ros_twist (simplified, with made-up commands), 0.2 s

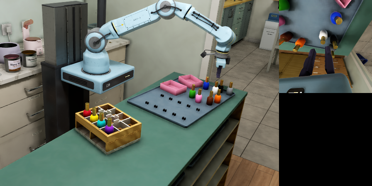R 679 236 999, 0 0 -100, -34 94 0, 26. Base. Camera 1105 -1252 1524, -47 78 -41, 84 54 7

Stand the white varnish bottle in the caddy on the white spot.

twist: {linear: {x: 0.002, y: 0.002, z: -0.014}, angular: {x: 0.00, y: 0.00, z: 0.00}}
gripper: {position: 0.026}
cmd_vel: {linear: {x: 0.000, y: 0.000}, angular: {z: 0.00}}
